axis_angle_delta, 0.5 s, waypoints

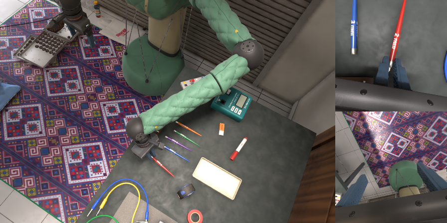R 643 68 261, -2 3 -100, 0 -100 -3, 99. L 822 573 27, 3 37 -93, 100 -9 0, 10. Camera 1082 733 1102, -40 -19 -90, -57 81 8

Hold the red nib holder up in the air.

right position: 3.4 8.6 -1.4; rotation: 0.79 0.58 0.16 13.1; gripper: 8.0
left position: -1.7 -1.0 5.1; rotation: -0.15 0.02 -0.99 15.0; gripper: 0.0
